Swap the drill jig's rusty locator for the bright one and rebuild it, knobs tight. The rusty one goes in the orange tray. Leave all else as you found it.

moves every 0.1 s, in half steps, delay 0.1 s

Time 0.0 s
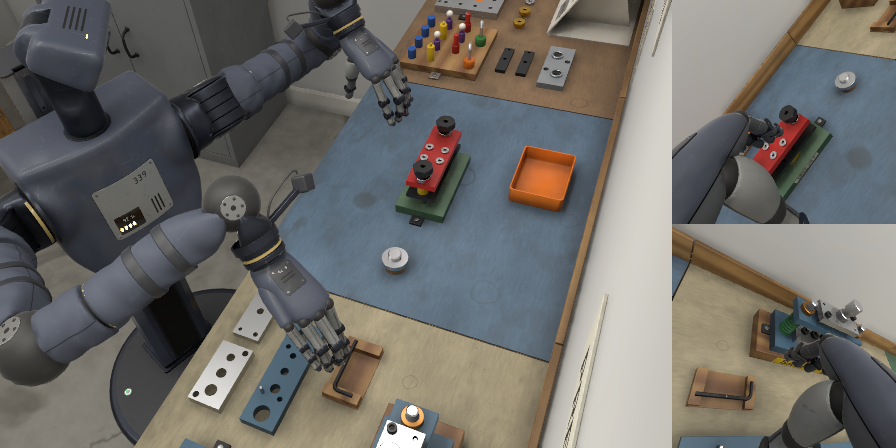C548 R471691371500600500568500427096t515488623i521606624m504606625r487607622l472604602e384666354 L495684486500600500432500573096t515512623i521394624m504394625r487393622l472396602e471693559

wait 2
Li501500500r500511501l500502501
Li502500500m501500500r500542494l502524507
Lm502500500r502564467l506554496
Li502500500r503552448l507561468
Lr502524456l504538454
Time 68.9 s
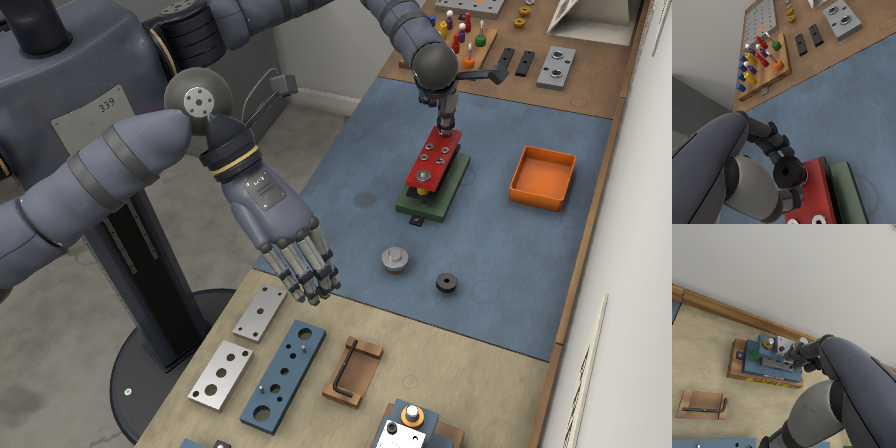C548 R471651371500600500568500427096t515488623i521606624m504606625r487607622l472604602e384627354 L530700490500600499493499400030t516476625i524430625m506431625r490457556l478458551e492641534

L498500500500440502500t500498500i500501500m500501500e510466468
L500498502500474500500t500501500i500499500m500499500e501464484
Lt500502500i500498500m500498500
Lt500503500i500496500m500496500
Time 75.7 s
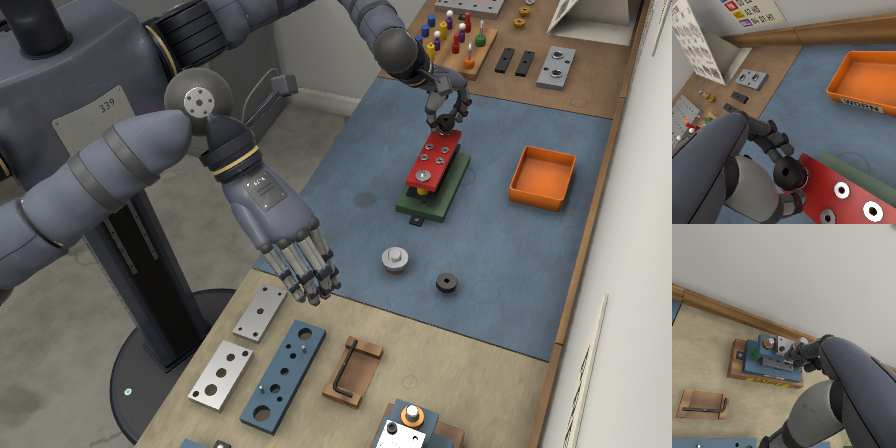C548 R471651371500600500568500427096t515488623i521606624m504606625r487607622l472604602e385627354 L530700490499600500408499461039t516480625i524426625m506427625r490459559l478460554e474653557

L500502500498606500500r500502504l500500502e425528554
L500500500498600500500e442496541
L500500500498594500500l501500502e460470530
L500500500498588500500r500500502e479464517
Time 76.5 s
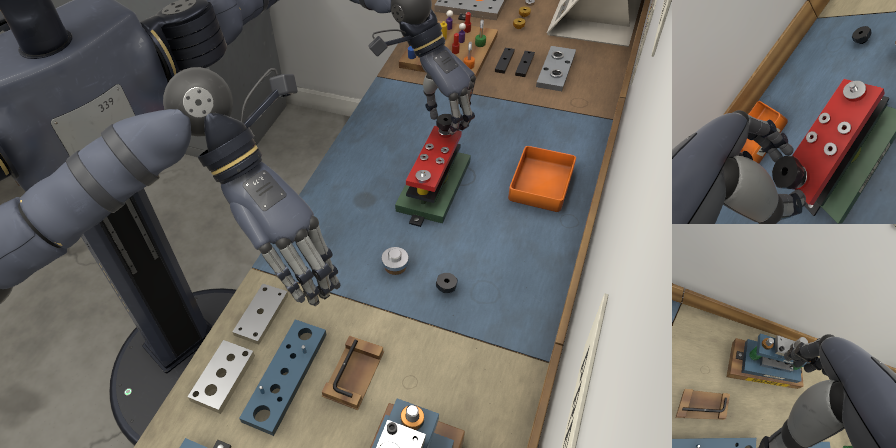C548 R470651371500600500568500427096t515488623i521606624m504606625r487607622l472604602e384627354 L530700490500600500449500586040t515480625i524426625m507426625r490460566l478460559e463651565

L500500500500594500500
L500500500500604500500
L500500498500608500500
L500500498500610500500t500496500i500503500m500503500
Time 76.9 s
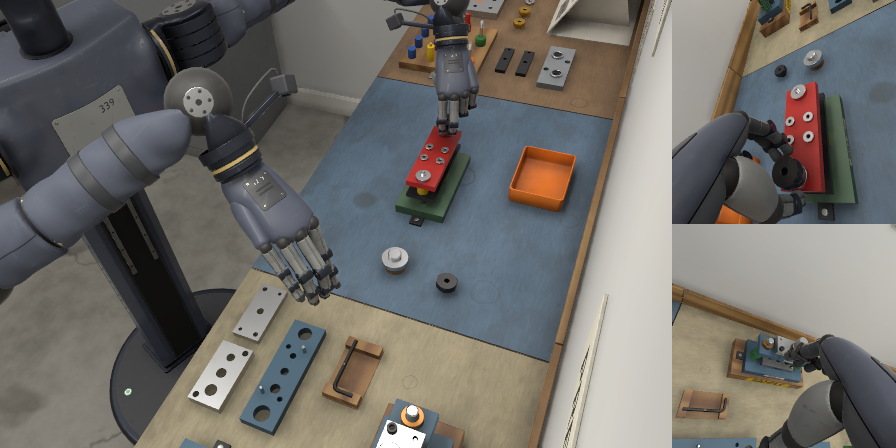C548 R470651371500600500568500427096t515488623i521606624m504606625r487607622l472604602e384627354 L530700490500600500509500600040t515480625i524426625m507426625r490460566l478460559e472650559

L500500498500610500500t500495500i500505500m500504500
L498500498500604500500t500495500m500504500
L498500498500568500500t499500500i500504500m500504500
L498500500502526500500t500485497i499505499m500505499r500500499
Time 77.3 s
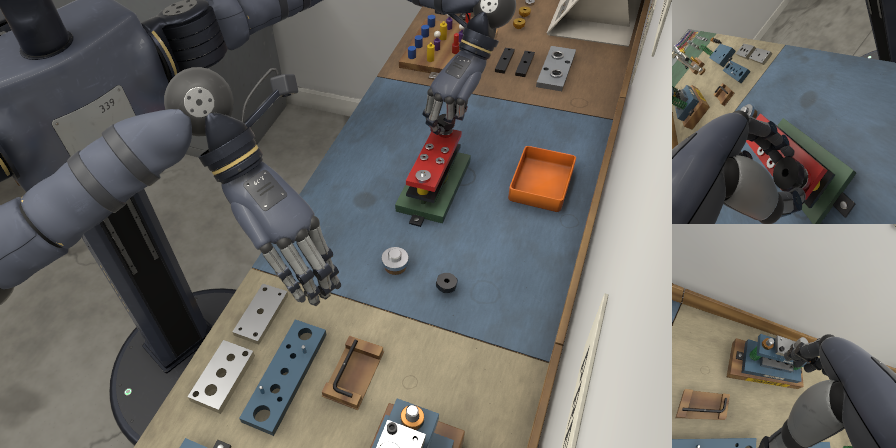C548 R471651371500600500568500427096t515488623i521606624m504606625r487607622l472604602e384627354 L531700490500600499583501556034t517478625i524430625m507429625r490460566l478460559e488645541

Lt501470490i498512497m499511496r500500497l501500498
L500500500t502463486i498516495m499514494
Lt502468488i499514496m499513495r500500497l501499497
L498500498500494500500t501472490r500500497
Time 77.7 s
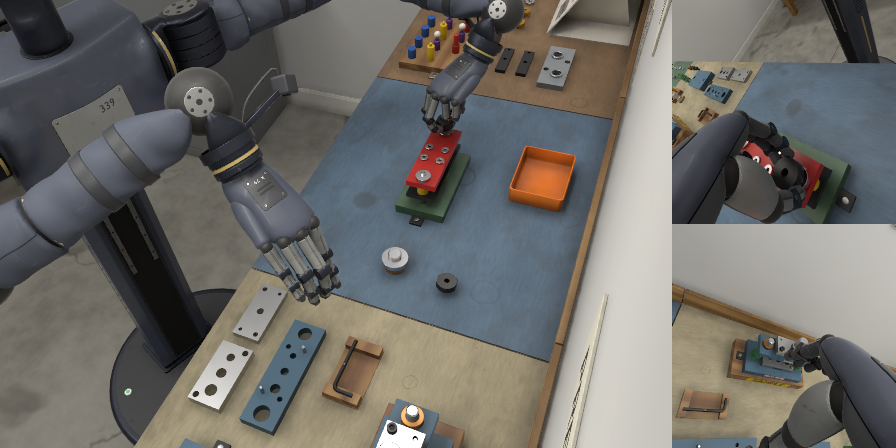C548 R471651371500600500568500427096t515488623i521606624m504606625r487607622l472604602e384627354 L531700490500600500585500552029t517475624i523431625m506431625r490460564l479460558e488645540

L498500498500458500500t500475492i499512497m500512496l501500498
L498500498502416498500t500478494i499510498m500509497r500500497l500500498
L498500500500394498500t500481495i499508498m500508498l500500498
Re500498500 L498500500500390500500t500483496i499507498m500506498r500499497l500500498e428526577
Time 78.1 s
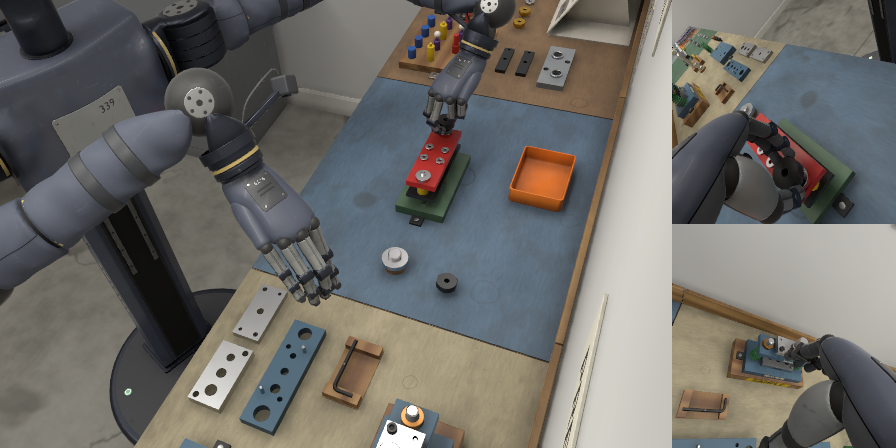C548 R471651371500600500568500427096t515488623i521606624m504606625r487607622l472604602e385627354 L531700490500600501565500576030t517476624i524431625m506431625r490460561l479460555e484646547

L500500500500390500500t501487497i499505499m500505499r500499497l500499498
L500500498498392500500m500507498l500499498
L500500500498400500500t502490498i499503499m500505499r500499498l500499498
L500500500500410500500t502489498i499504499e454508530
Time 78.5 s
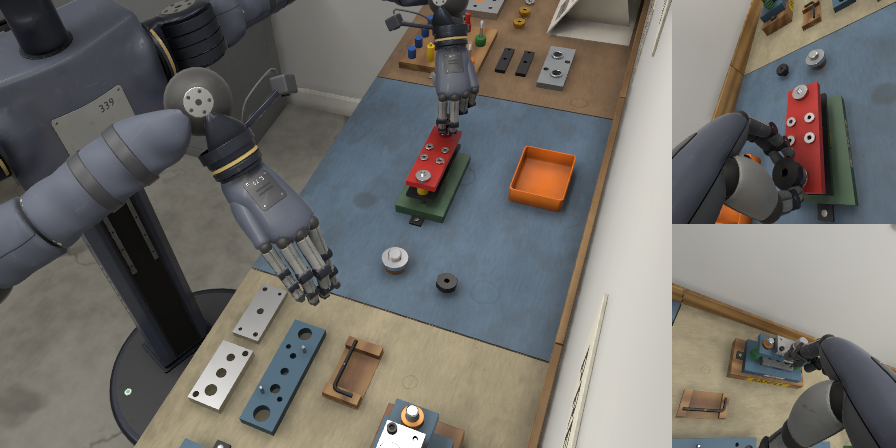C548 R470651371500600500568500427096t515488623i521606624m504606625r487607622l472604602e384627354 L530700490500600500478500598031t515476624i524431625m506430625r490459557l478459552e465651564

L500500500500416500500t502488498i499505499r500499499
L502500500500418500500t502485497i499507499m499508498r499498499
L500500500500418500500m499507498
L500502500500416500500t502486497e508504494
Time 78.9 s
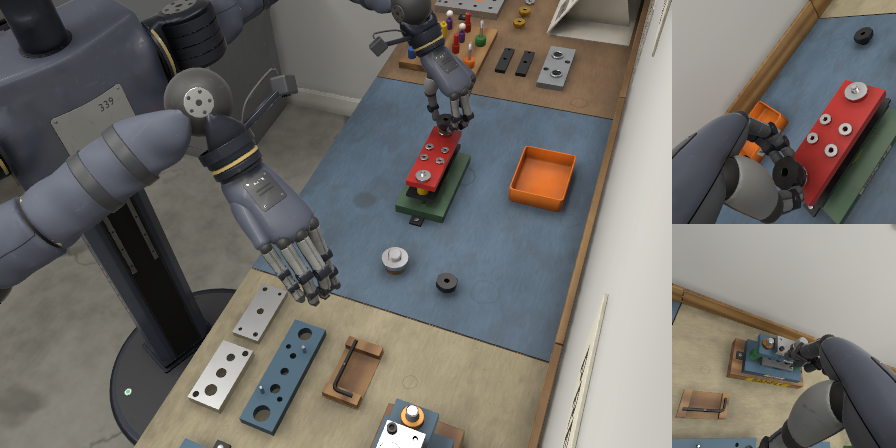C548 R470651371500600500568500427096t515488623i521606624m504606625r487607622l472604602e384626354 L530700490500600500429500571031t516476625i524431625m506430625r490458556l478458551e461651566

L500500500500414500500
L502500500500410500500t501486496i499508498m500508497
L502502500500402500500t501485496
L500500500500404500500t501482495i499510497m500509497
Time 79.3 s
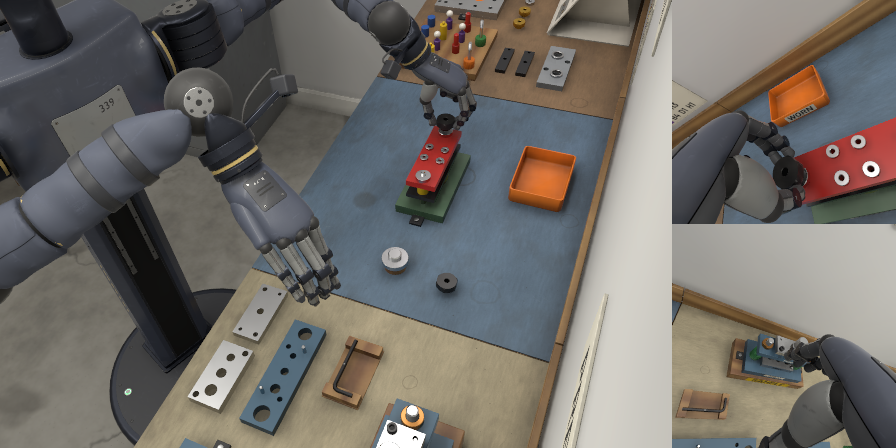C548 R470651371500600500568500427096t515488623i521606624m504606625r487607622l472604602e384627354 L530700490500600500400500504030t517476625i524431625m506430625r489457556l478458551e469649561

L500496500502440500500t501479494i499511497m500510497
L500494502
Lt500482495i499509498m500509497
Lt500485497i499507499m500507498
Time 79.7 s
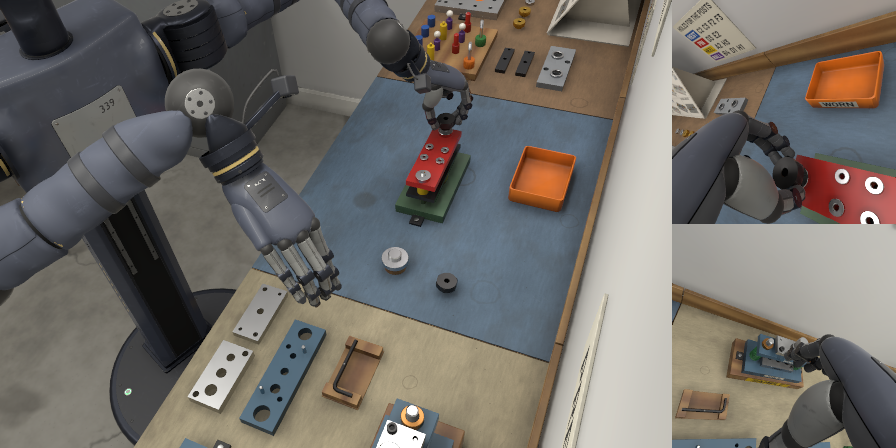C548 R471651371500600500568500427096t515488623i521606624m504606625r487607622l472604602e384627354 L531699490500600500405500468030t517476624i524431625m506430625r489457556l478458551e474648556

hold
L500500498t500485496
hold
hold
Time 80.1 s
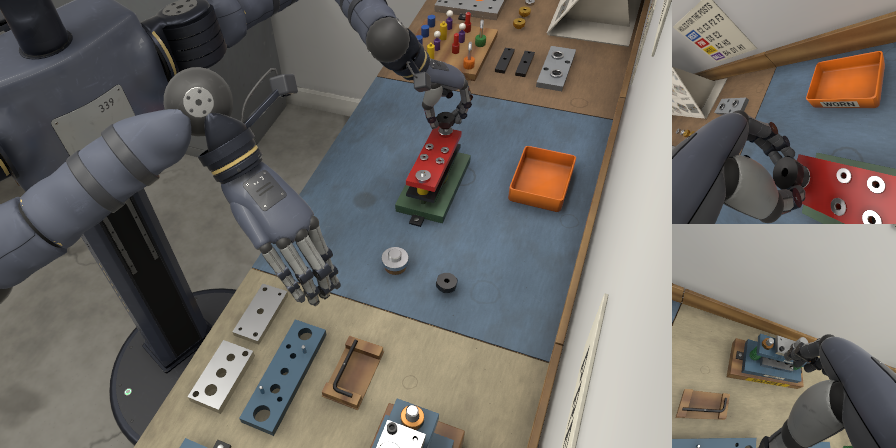C548 R471651371500600500568500427096t515488623i521606624m504606625r487607622l472604602e384627354 L530699490500600501405500468030t517476625i524431626m506430625r489457556l478458551e475648556

L498492500
L498478498
L501474482498506500500
L502480458498516500500
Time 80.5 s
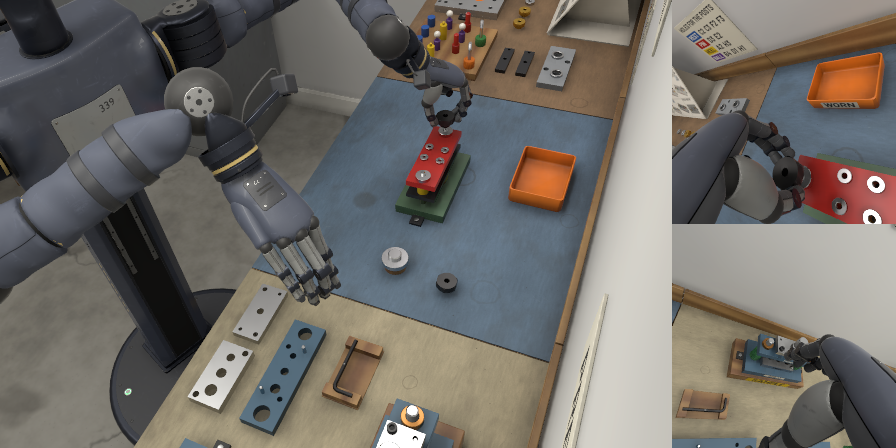C548 R470651371500600500568500427096t515488623i521606624m504606625r487607622l472604602e384627354 L530697490500600501405500468030t516476624i524431626m506430625r489457556l478458551e475648556

L503490436500526500500
L504502420500532500500
L504512412500534500500
L502518410500534500500
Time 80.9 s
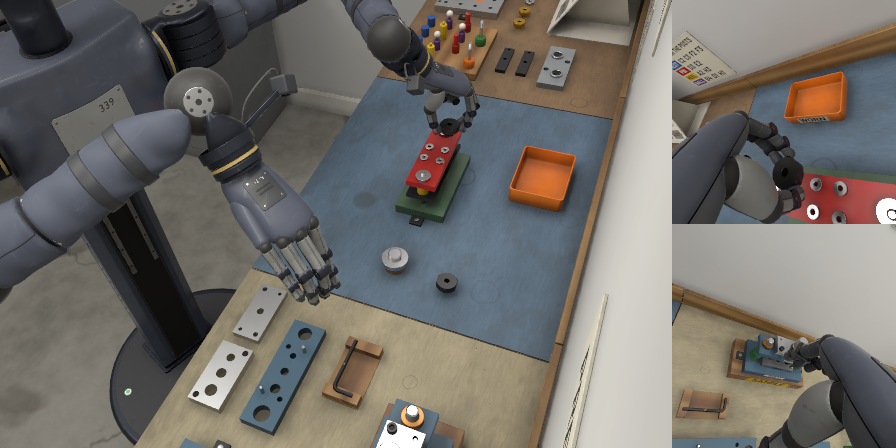C548 R470651371500600500568500427096t515488623i521606624m504606625r487607622l472604602e384627354 L531695474500600500401500489030t516476624i524431626m506430625r489457556l478458551e483646548

L502524412500534500500t501483496i498509498m500509497
Re500500500 L502528412500534500500t502480495i498510497m500510497e535490448
L502536414498534498500t502478494i498511497m500511496e533490446
L504542414498534498500i499511497
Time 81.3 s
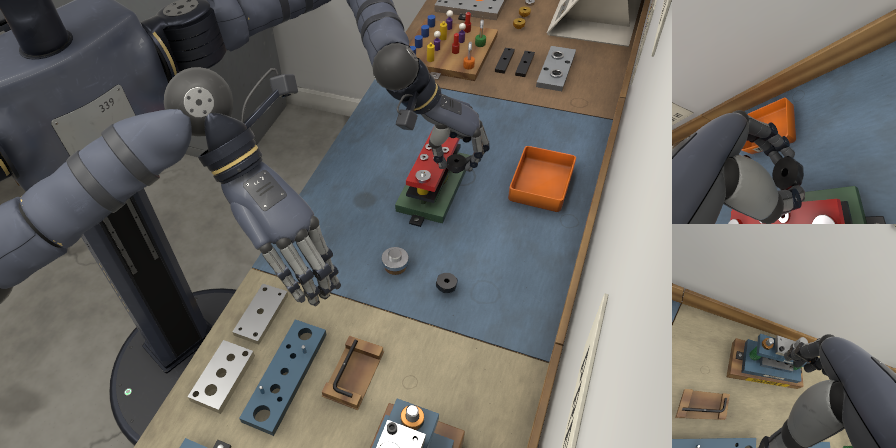C548 R470651371500600500568500427096t515488623i521606624m504606625r487607622l472604602e384627354 L532701454500600501401500515030t516476624i523431625m506430625r489457556l478458551e491644536

L502556420500532500500
L504564428500528500500
L503566448498522500500
L501564470498512500500
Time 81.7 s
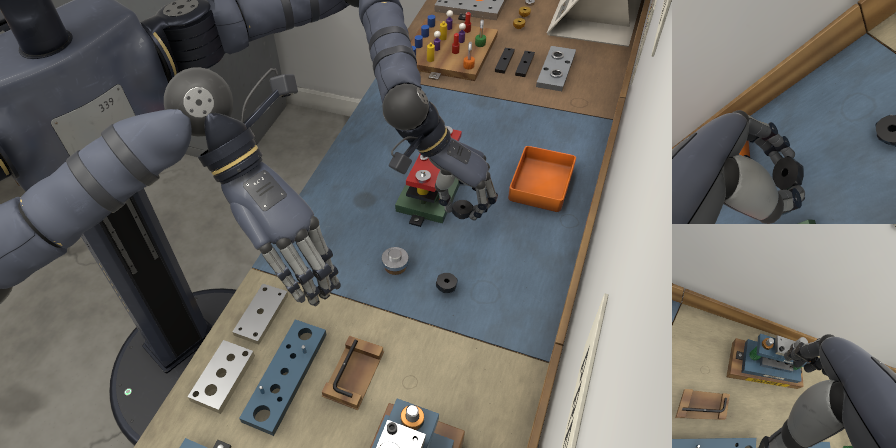C548 R470651371500600500568500427096t515488623i521606624m504606625r487607622l472604602e384627354 L533713437500600501407500538030t516476624i524431625m507431625r489457556l478458551e497646524

L501550488
L498532498498502500500t502479494i499510497
L498518500t501490498i499505499m500505499
L500508502t500501500i500499500m500499500
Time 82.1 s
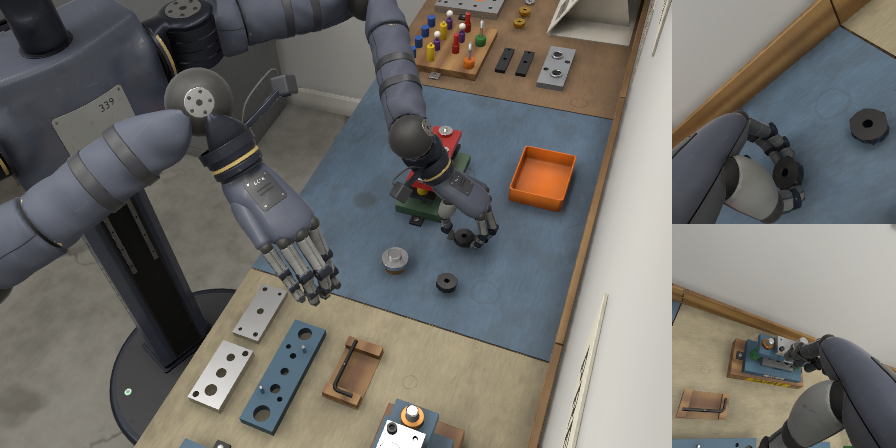C548 R471651371500600500568500427096t515488623i521606624m504606625r487607622l472604602e384627354 L533723435500600500409500542030t517476624i524432625m507431625r489457556l478458551e497649521

L500502500t500502500i500498500m500498500
Lt500502500i500497500m500497500
Lt500503500i500496500m500496500
Lt499505500i500495500m500495500r500502502l500501502
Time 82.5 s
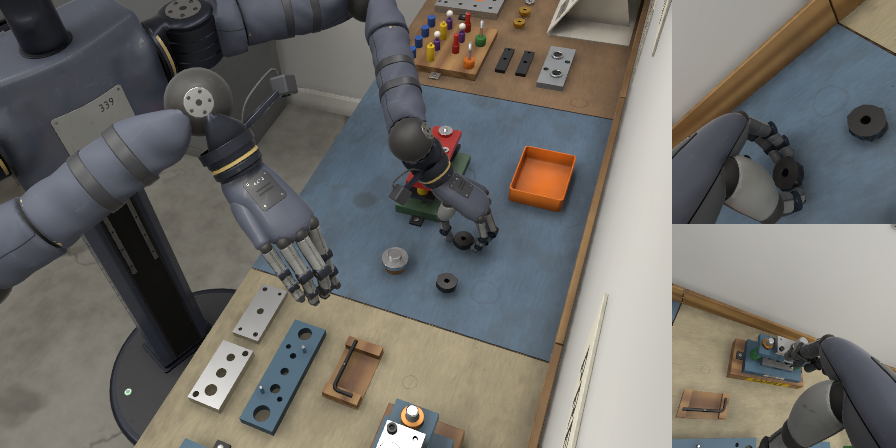C548 R470651371500600500568500427096t515488623i521606624m504606625r487607622l472604602e384627354 L533724435500600500409500542035t517478625i524429625m507428625r489457556l478458551e497649521

Li500496500m500497500r500501504l501503503
Lt499500500i500499500m499500500r501503504l501502505
L500488500t499507500i500493500m500493500r500501506l501501503
L500468500t499511500i500488500m500488500r500500504l500500502e500484506
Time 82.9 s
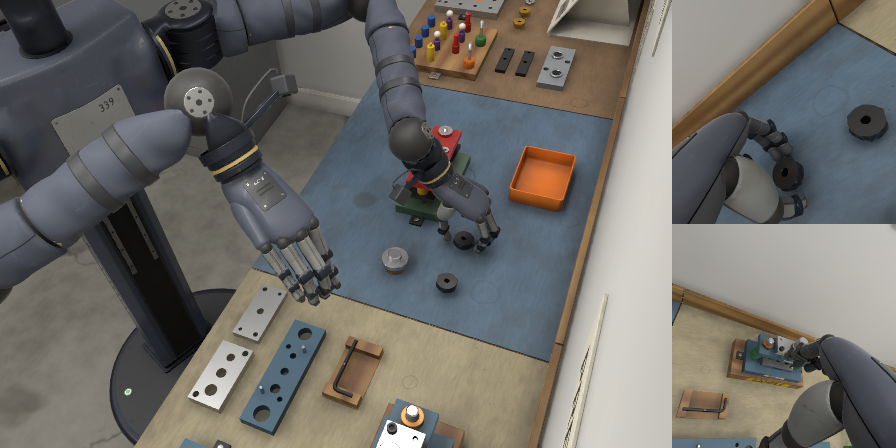C548 R470651371500600500568500427096t515488623i521606624m504606625r487607622l472604602e384627354 L533724435500600500409500542043t516482625i524425625m506425625r490460560l479461555e497649521

L498444508r500500504l500500502
L495424518m500494500
L492418534r500500502l501500502
L487424551500500498500r500500502
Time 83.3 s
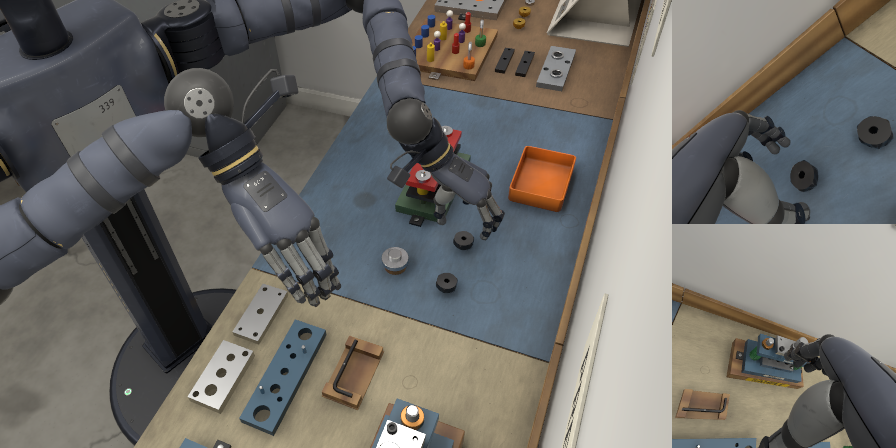C548 R470651371500600500568500427096t515488623i521606624m504606625r487607622l472604602e384627354 L532710437500600499409500542065t515493625i524413625m507413625r490460565l478461557e495645528

L483436567l500500502
L482450579
L480470587l500500501
L477486591500500500500
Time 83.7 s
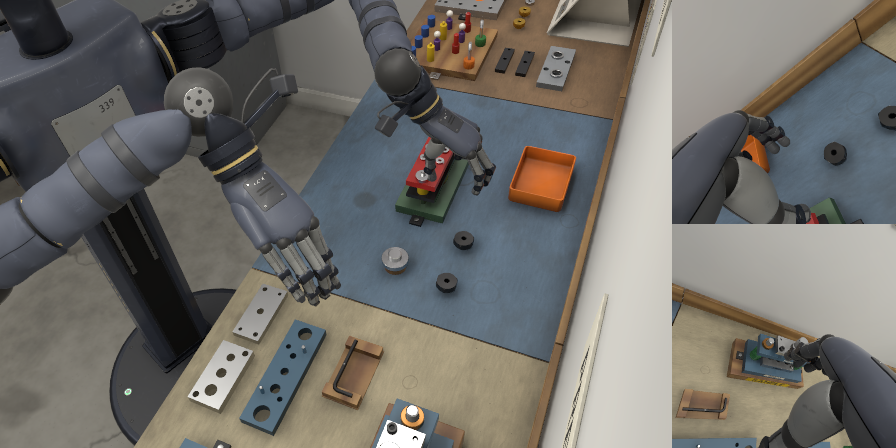C548 R470651371500600500568500427096t515488623i521606624m504606625r487607622l472604602e384627354 L529698451501600499409501541066t515494625i524413625m506413625r490460566l478461559e488645540

L480506587
L482524579
L485536559500500500500e448516545
L492542536e469516524
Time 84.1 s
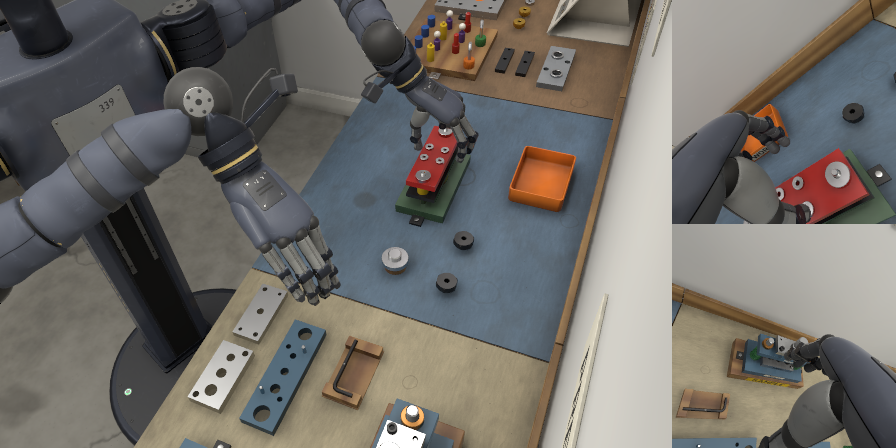C548 R470651371500600500568500427096t515488623i521606624m504606625r487607622l472604602e384627354 L525699470501600499409502541066t515494625i524413625m506413625r490460566l478461559e474648557

L497538516e488506509
L500528506i500501500m500501500
L500516500t500496500i500505500m500505500
L498506498
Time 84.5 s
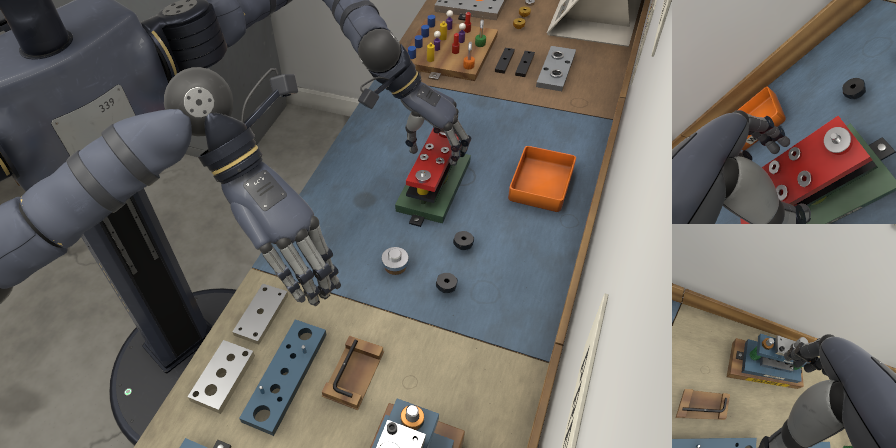C548 R471651371500600500568500427096t515488623i521606624m504606625r487607622l472604602e384627354 L524707475502600499409502541066t515494625i524413625m506413625r490460566l478461559e470650560

L498502500t500496500i500505500m500505500
Lt500496500i500505500m500505500
L500500500t500496500i500505500m500505500
Lt500496500i500499500m500499500
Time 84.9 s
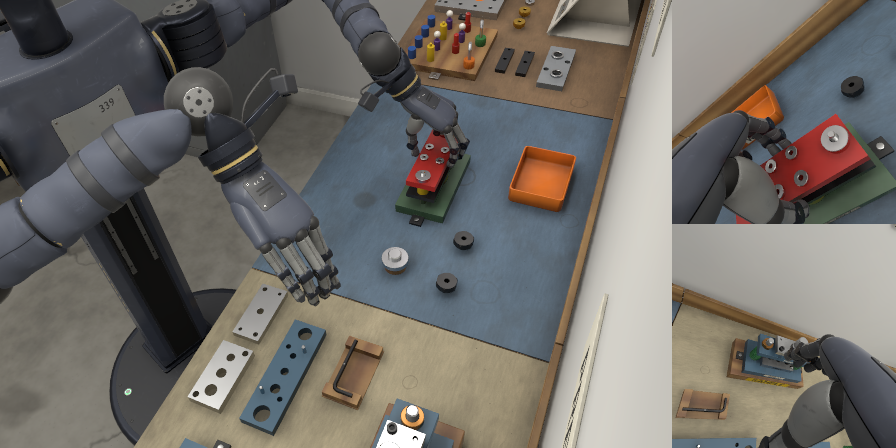C548 R470651371500600500568500427096t515488623i521606624m504606625r487607622l472604602e384627354 L524708475502600499409502541056t515489625i524418625m506418625r490460566l478461559e470650560

Lt500501500i500499500
Lt501484498i499509499m500508498r500500498l500500499
Lt503468493i498518498m499518496r500500497l501500497
Lt504457486i498524495m499523493
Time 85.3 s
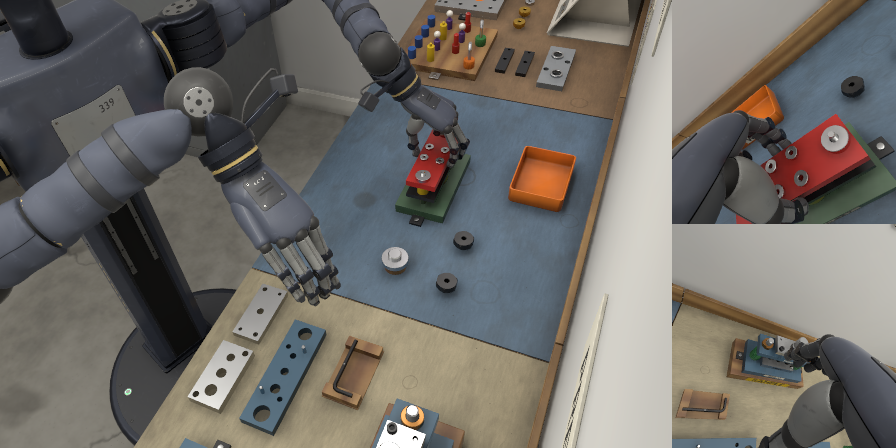C548 R470651371500600500568500427096t515488623i521606624m504606625r487607622l472604602e384627354 L524708475502600499409502541051t515486624i524419625m507419625r490460565l478461559e470650560

Lm499522494r500500497l501499497
Lt504457485i498524495m499523493r500500497l501499498
Ll500500498
L500488500r500500497l500500498
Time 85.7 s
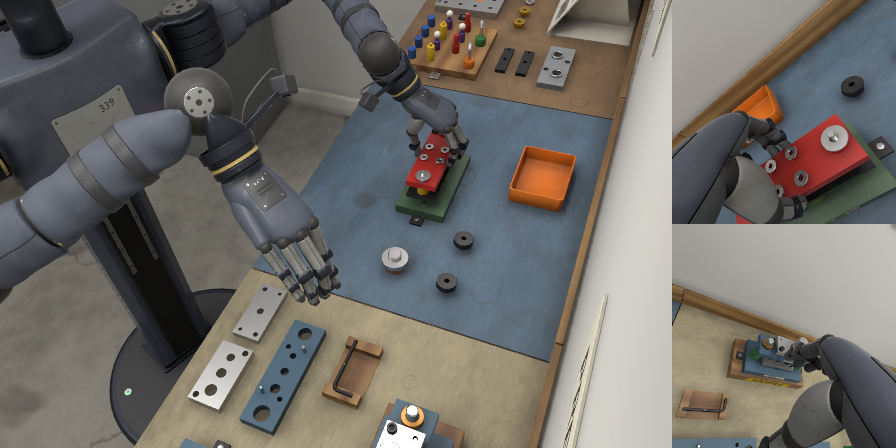C548 R470651371500600500568500427096t515488623i521606624m504606625r487607622l472604602e384627354 L524708475501600499409502541049t515484624i524420625m506420625r490460561l479460555e470650560

L500470500
L500452500500500498500r500499497l500499498
L498442500
L500444492
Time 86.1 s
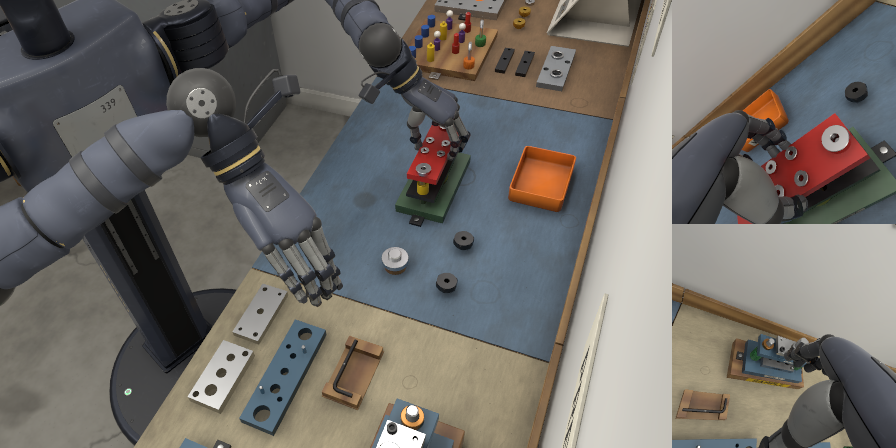C548 R471651371500600500568500427096t515488623i521606624m504606625r487607622l472604602e384627354 L524702475501600499409502541049t515485625i523420625m506420625r490459559l479460553e470650560

L509458480t503457485m500523493r500499498l500499498
L524482459
L539500438
L546512424r499499499
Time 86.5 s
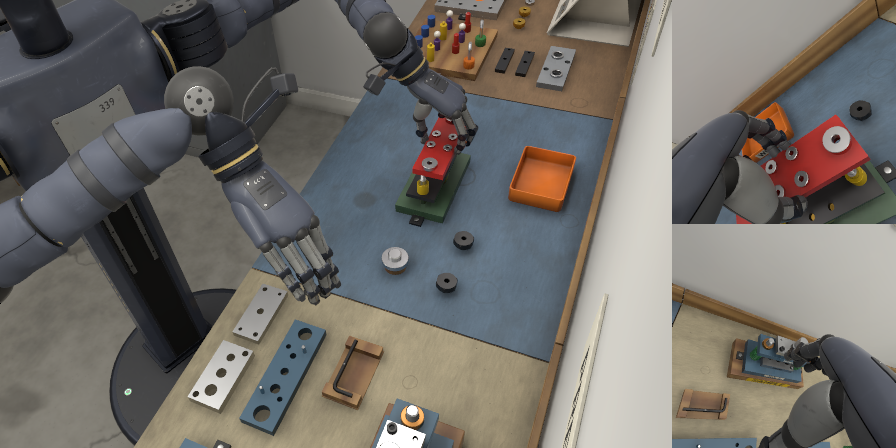C548 R471651371500600500568500427096t515488623i521606624m504606625r487607622l472604602e384627354 L529697467501600499409502541049t515485625i523420625m506420625r490458556l478459551e478647553

L548520418
L548526418
L548528420e550490416
L548532422e546490414
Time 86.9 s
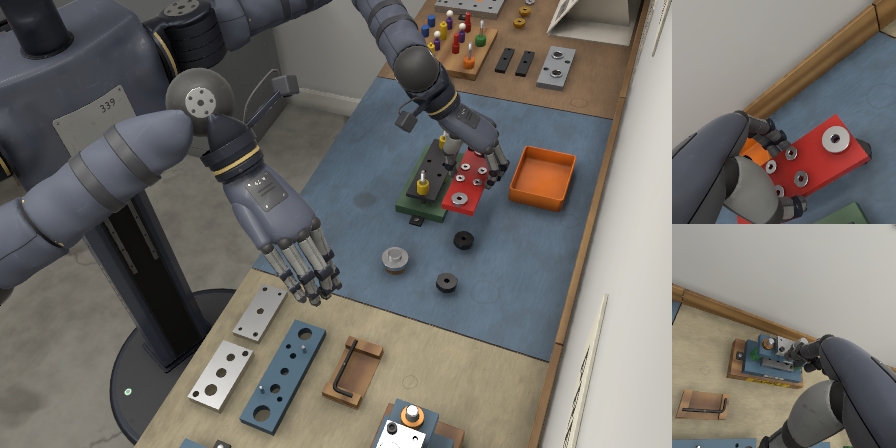C548 R471651371500600500568500427096t515488623i521606624m504606625r487607622l472604602e384627354 L539703451501600500409501542049t515485625i523420625m506420625r490458556l478459551e488645540

L548534422e540496414
L546538424e534504412
L544542426e528510411
L537544438e520512419
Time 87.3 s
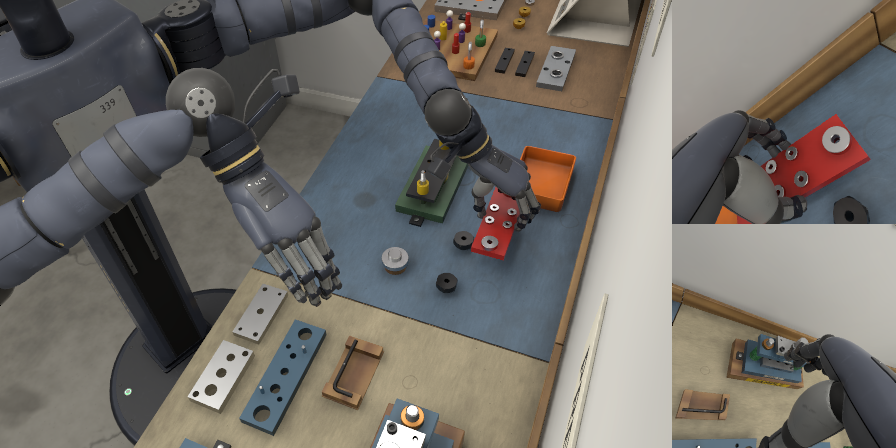C548 R471651371500600500568500427096t515488623i521606624m504606625r487607622l472604602e384627354 L551715432501600500409501542049t515485625i524420625m506420625r490458556l478459551e499646515

L528544453498500500500
L517534473
L509520488t503458486i498523495m499522493r500499500
L502512498t501479496i499511499m500511498
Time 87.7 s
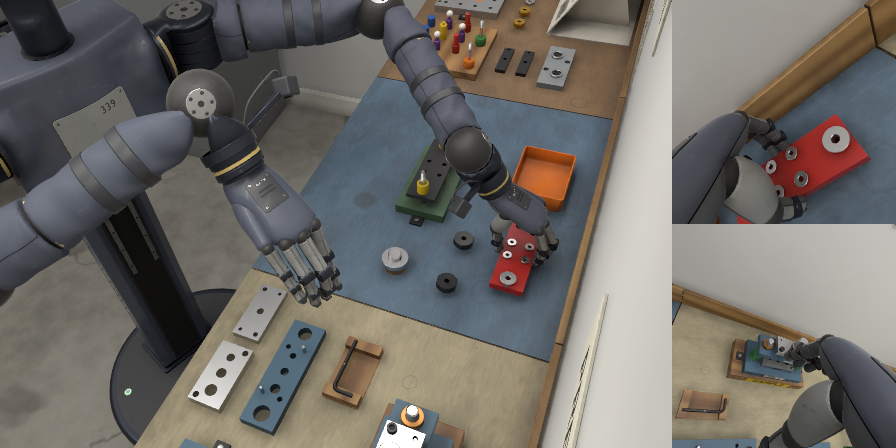C548 R471651371500600500568500427096t515488623i521606624m504606625r487607622l472604602e384627354 L556724424500600499409501542049t515485625i524420625m506420625r490458556l478459551e501649505

L498504502t500501500i500499500m500500501r500501500
L498498502t500502500i500498500m500499500r500501500
L498498502502500502500t500502500i500497500m500497500
L498502502504500506500t500503500i500497500m500496499
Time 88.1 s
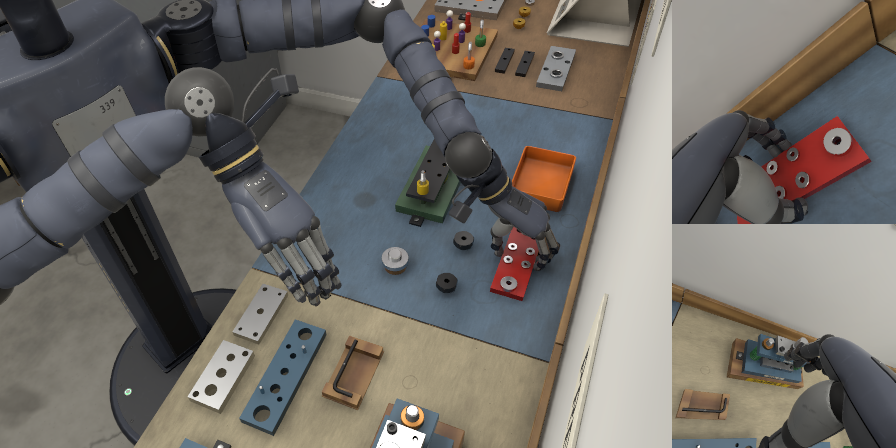C548 R470651371500600500568500427096t515488623i521606624m504606625r487607622l472604602e384627354 L556725424500600499409501542055t515488625i524418625m506418626r490458556l478459551e501650504

L500506500504500506500t500509499i500492500m500492499r500501502l500501501
L500506500t500508500i500492500m500492500r500501504l500501503
Lt501504500i500496500m500496500l500500505
Lr500501506l500500504
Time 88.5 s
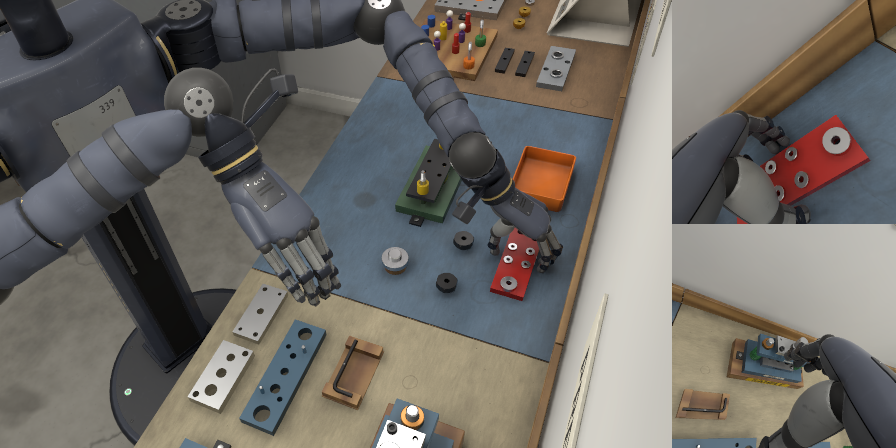C548 R470651371500600500568500427096t515488623i521606624m504606625r487607622l472604602e384627354 L556725424498600501409498542069t514495624i524410626m506412625r490459559l478460553e501650503

Lt500498500i500503500l500501502
Lt500499500i500500499r500500504l501502504
L500492502t500497500i500501500m500501500r500500503
L498474504t500489500i500504500m500506500r500499500l501500502
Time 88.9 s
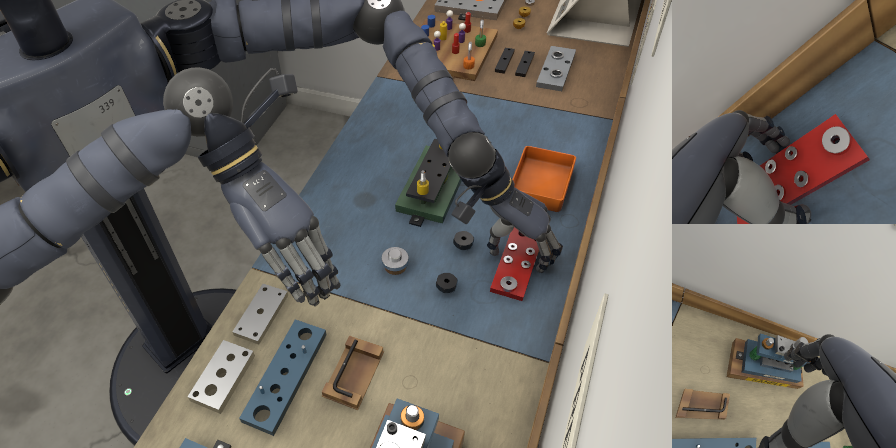C548 R470651371500600500568500427096t515488623i521606624m504606625r487607622l472604602e384627354 L556725425498600501409498542068t515494624i524411625m506411625r490460565l478461558e501650504

L489458519t501482499i500508500m500510499r500500497l501499498
L474452543t500502500i500501500m500501500r500500501l500500501
L459452564m500497500
L448460580500500498500r500500502l500500502e473486597
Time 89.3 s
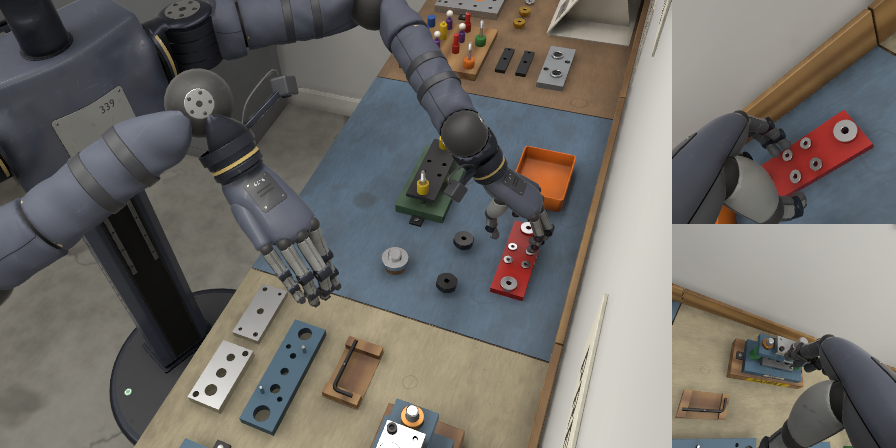C548 R470651371500600500568500427096t515488623i521606624m504606625r487607622l472604602e384627354 L550715433498600501409498542059t515489625i524415625m506415625r490460565l479461559e499646516

L446470587498500498500r500500501e463490604
L443476589e457498602
L441484591500500500500
L441490591500500498500
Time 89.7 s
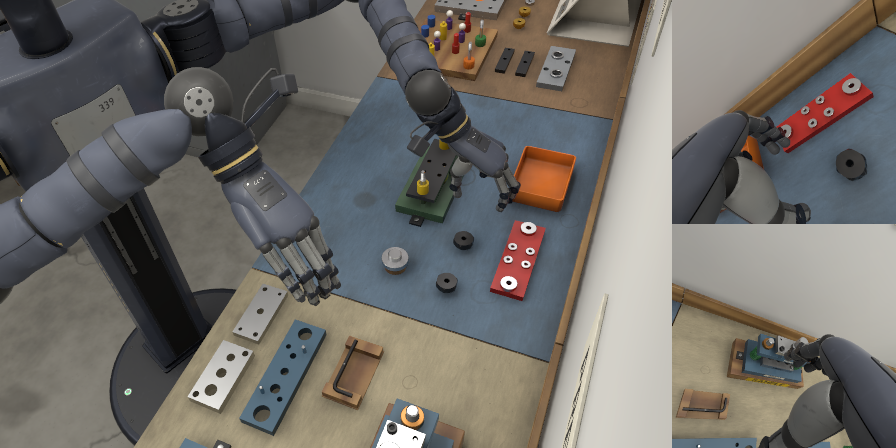C548 R471651371500600500568500427096t515488623i521606624m504606625r487607622l472604602e384627354 L540710450500600499409500542064t515493625i524414625m506414625r490460566l479461559e493645533

L441496591
L444504587500500498500
L452516572e435512565
L465526550e454512542
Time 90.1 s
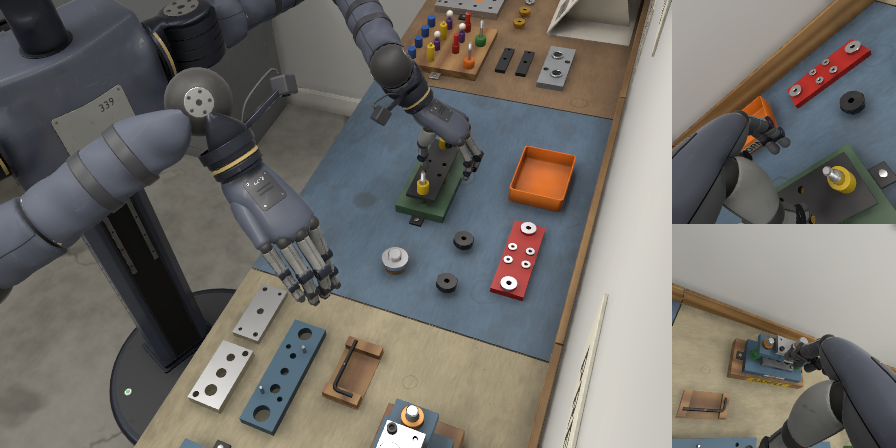C548 R470651371500600500568500427096t515488623i521606624m504606625r487607622l472604602e384627354 L526711471502600499409502541064t515493625i524414625m506414625r490460566l479461560e475648556

L483530527
L496528510t500499500i500501500m500501500
L500520502t500495500i500505500m500505500
L500508500
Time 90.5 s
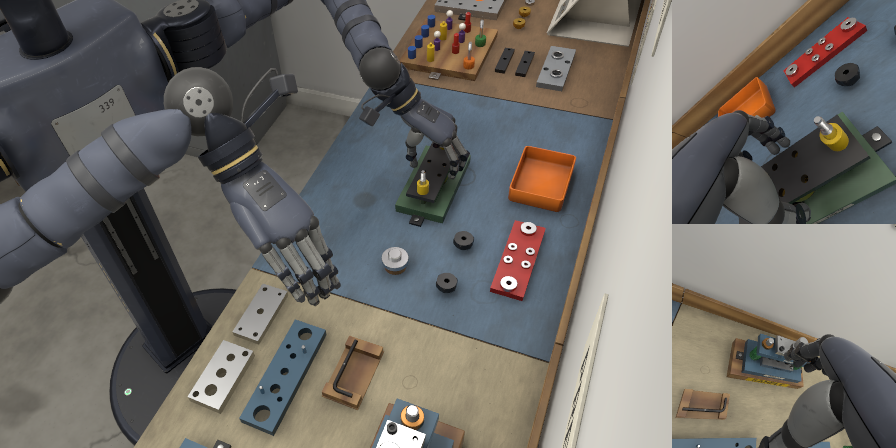C548 R470651371500600500568500427096t515488623i521606624m504606625r487607622l472604602e384627354 L524716475502600499409502541064t515493625i524414625m506414625r490460566l479461560e471649559

L500502500t500495500i500505500m500505500
Lt500496500i500505500m500505500
Lt500496500i500505500m500500501
Lt500499500i500501500m500501500
Lt501482497i499508499m500508498r500500498l500500499
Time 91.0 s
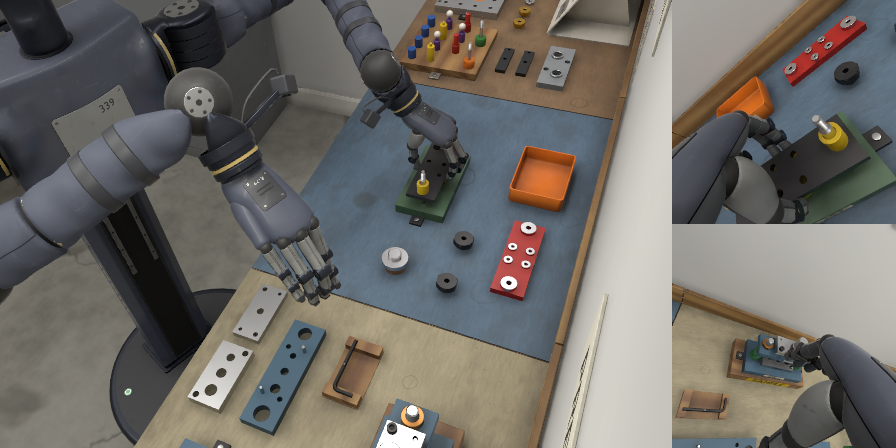C548 R471651371500600500568500427096t515488623i521606624m504606625r487607622l472604602e384627354 L524717475502600499409502541054t515488625i524419625m506419625r490460566l479461559e472649559

Lt502465492i499516498m499517496r500500497l500500497
Lt504457487i498522496m499521494l501500497
Lr500500497
Lt504456485i498524494m500523493r500500497l501499498
Ll500500498
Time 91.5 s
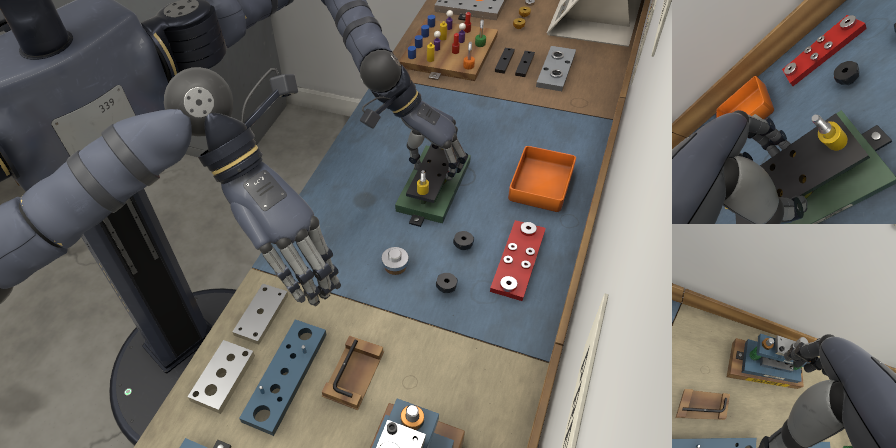C548 R470651371500600500568500427096t515488623i521606624m504606625r487607622l472604602e384627354 L524717475502600499409502541049t515485624i523421625m506420625r490460562l479460556e472649559

Lr500500497l500500498
L498490500i498524495l500500498
L498472500r500499497l500499498
L498456500
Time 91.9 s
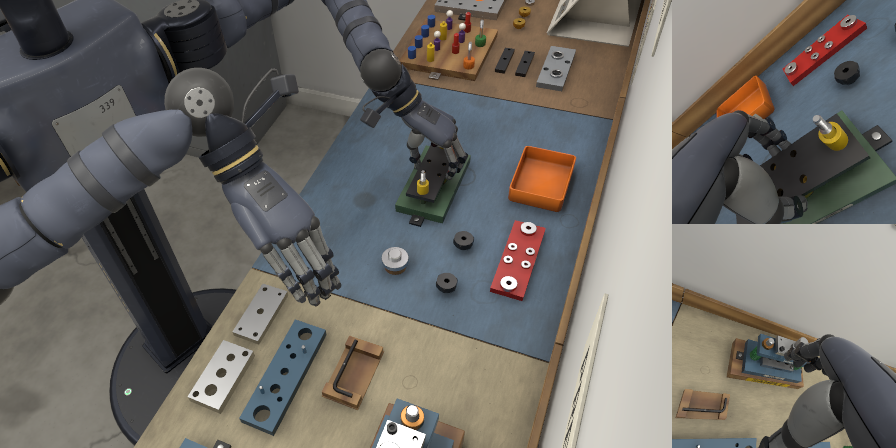C548 R471651371500600500568500427096t515488623i521606624m504606625r487607622l472604602e384627354 L524715475501600500409501541049t515485625i524421625m507421625r490460559l479460553e471649559

L498448500r500499498l500499498
L498444498
L498444500
L500444500r499499499l500499499
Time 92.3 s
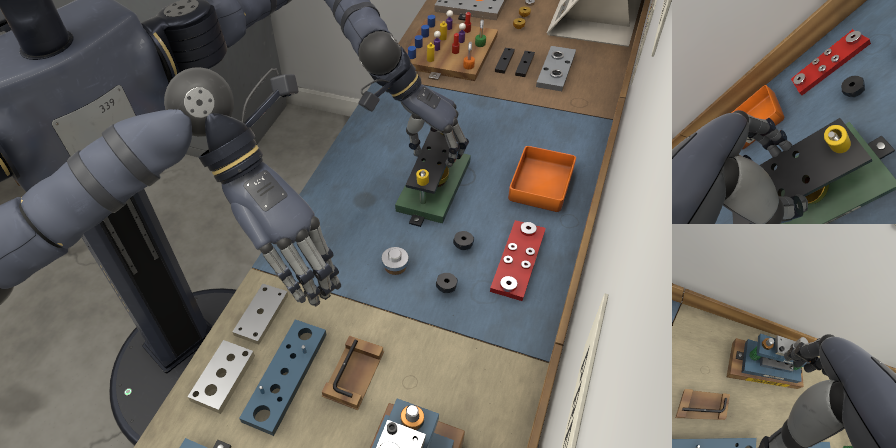C548 R471651371500600500568500427096t515488623i521606624m504606625r487607622l472604602e384627354 L524704474502600499409502541014t516462620i523434623m507431623r490459557l478459552e470649560

L494452502t503475488i498518495m499519494
L499466490t501490497i499513497m499510499r500499499
L503476476t497521511i502494504m500492507r500501510l501503509
L503488480t497517510i502497503m501494507
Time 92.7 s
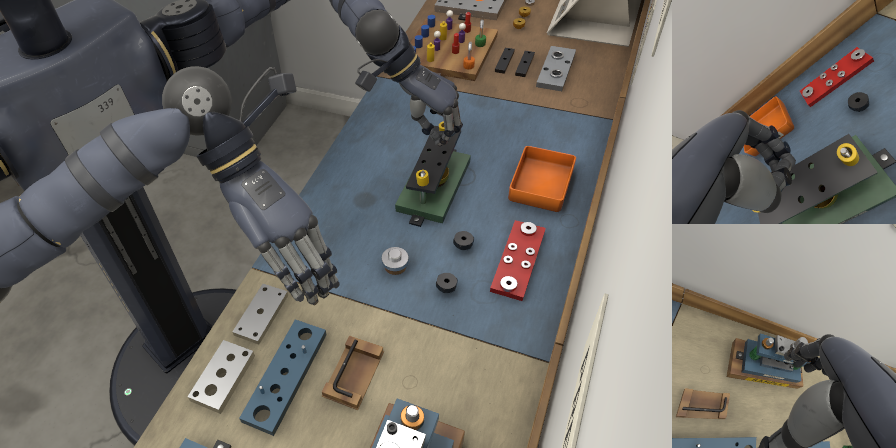C548 R470651371500600500568500427096t515488623i521606624m504606625r487607622l472604602e384627354 L523696473502600499409502541000t518448615i522442623m505447619r490458556l478458551e470648560

Lt498513508i501499502m501497505r500501508
Lt499501502i500504500l500500502
Lt500496501i500505500m500506500
Lt500495500i500505500m500506500
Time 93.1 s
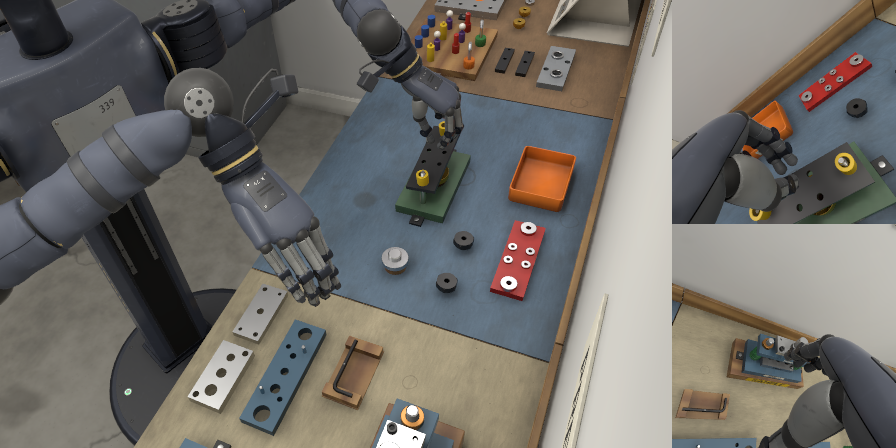C548 R470651371500600500568500427096t515488623i521606624m504606625r487607622l472604602e384627354 L524695472502600499409502541005t515462624i524441625m506442626r490460566l479461560e472648558

Lt500496500i500505500m500506500
Lt500497500i500505500
Lt500497499m500503499
Lt502480491i498509496m499510494r500500498l500500498
